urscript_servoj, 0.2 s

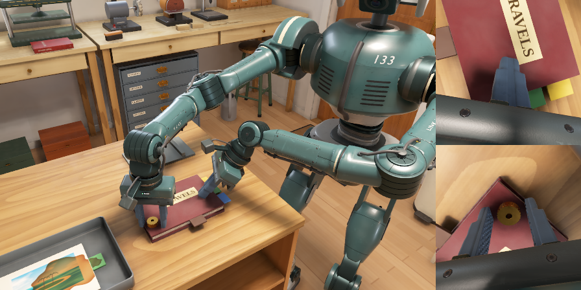R joints 75 16 -64 42 -116 93 163, 630 -206 37, 0 0 -100, 62 -78 0, 40. L joints 75 -2 -91 82 -130 62 48, 481 -183 41, 41 -40 -82, -69 -72 0, 0. Torso joints 384. Base. Camera 956 269 617, -63 -54 -55, -66 75 1
servoj([1.3089, 0.2852, -1.1234, 0.7286, -2.0171, 1.6215, 2.8434]) # right
rq_move(162) # right
servoj([1.3097, -0.0432, -1.5873, 1.4283, -2.2674, 1.0855, 0.8328]) # left
rq_move(255) # left
set_torso([0.384])
set_base([0.000, 0.000, 0.0000])

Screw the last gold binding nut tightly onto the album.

servoj([1.3187, 0.2835, -1.1290, 0.7251, -2.0099, 1.6257, 2.7653]) # right
servoj([1.3064, -0.0463, -1.5903, 1.4187, -2.2628, 1.0868, 0.8300]) # left
set_base([0.000, 0.000, -0.0001])
